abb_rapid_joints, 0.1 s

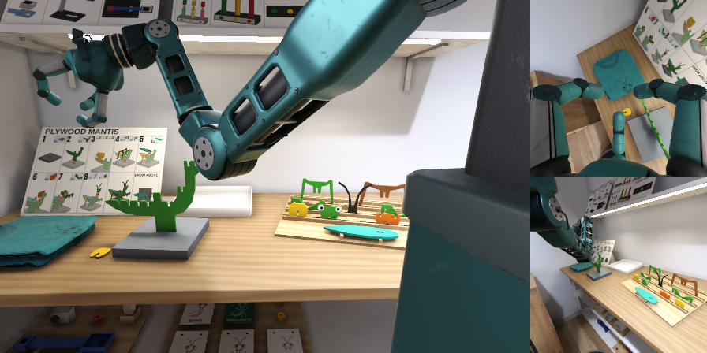R joints -37 47 99 54 -85 121, 473 470 1074, 29 63 -72, 45 -76 -48, 46, tips 0 -31 136, 27 16 136, -27 15 136. Torso joints 585. Base. Camera -142 180 1073, 95 -18 -24, -19 -98 0
MoveAbsJ [-37.3,46.8,98.8,54.4,-84.5,120.6], vmax, fine, tool0;
g_MoveTo 45.8;
Set_thumb [0.0,-31.4,136.1];
Set_index [27.1,15.7,136.4];
Set_middle [-26.7,15.4,136.0];
Set_torso [584.9];
Set_base [0.0,0.0,0.0];

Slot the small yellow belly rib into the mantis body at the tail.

MoveAbsJ [-40.5,49.3,98.1,51.1,-84.9,125.2], vmax, fine, tool0;
g_MoveTo 46.0;
Set_thumb [0.0,-31.4,136.0];
Set_index [27.2,16.1,136.5];
Set_middle [-26.8,15.9,136.1];
Set_base [0.1,0.0,0.0];
